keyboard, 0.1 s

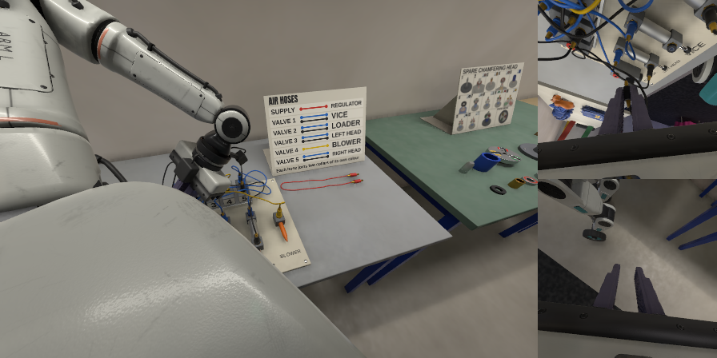R 468 315 -266, -24 94 24, 71 0 71, 27. L -230 348 230, -63 71 -30, 67 31 -68, 12. Base. Head 45 45. Camera 511, 0 71 71, 100 0 0

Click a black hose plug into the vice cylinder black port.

L> d14 f13 s10 k4 e4 l2 x12
